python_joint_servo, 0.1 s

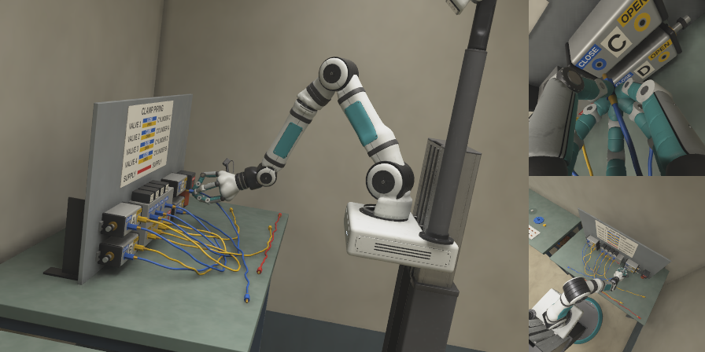R joints 25 32 125 -32 -43 -159, 664 -178 123, 90 -1 -44, -44 13 -89, 4, tips 0 -20 142, 11 -5 146, 5 2 142, -4 4 143, -11 -3 145. Torso joints 702. Base. Camera 285 1620 565, 9 -98 -19, -98 -12 15
arm.servo_j([0.433, 0.553, 2.176, -0.564, -0.750, -2.779])
arm.gripper.move(0.004)
arm.move_thumb(0.000, -0.020, 0.142)
arm.move_index(0.011, -0.005, 0.146)
arm.move_middle(0.005, 0.002, 0.142)
arm.move_ring(-0.004, 0.004, 0.143)
arm.move_little(-0.011, -0.003, 0.145)
torso.move(0.702)
base.move(0.000, 0.000, 0.000)

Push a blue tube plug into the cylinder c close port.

arm.servo_j([0.426, 0.562, 2.159, -0.556, -0.749, -2.780])
arm.gripper.move(0.025)
arm.move_thumb(0.000, 0.002, 0.127)
arm.move_index(-0.028, 0.009, 0.107)
arm.move_middle(-0.018, -0.024, 0.108)
arm.move_ring(0.017, -0.023, 0.109)
arm.move_little(0.028, 0.008, 0.107)
